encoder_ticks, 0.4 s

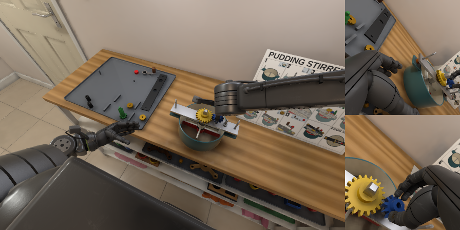R joints 109 12 -120 112 60 -70 113, 478 11 151, -1 -1 -100, 100 -7 -1, 24, tips 13 19 105, 21 54 105, 6 58 105, -9 35 47, -19 35 42. L joints -44 13 37 128 103 -59 30, 299 265 126, 29 -96 -3, -89 -29 36, 81, tips 13 10 103, 18 -89 104, 3 -90 105, -11 -90 102, -24 -88 86. Torso joints 778. Base. Camera 119 31 588, 54 24 -81, 41 -91 0
3286,2183,682,3321,2734,1249,3339,24,13,19,105,21,54,105,6,58,105,-9,35,47,-19,35,42,1553,2194,2464,3508,3224,1380,2393,81,13,10,103,18,-89,104,3,-90,105,-11,-90,102,-24,-88,86,778,0,0,2048

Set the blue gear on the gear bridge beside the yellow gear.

3281,2184,677,3327,2713,1248,3355,10,14,38,99,19,45,102,5,49,102,-9,35,47,-18,35,42,1553,2194,2464,3508,3224,1380,2393,81,13,10,103,18,-89,104,3,-90,105,-11,-90,102,-24,-88,86,777,0,0,2048
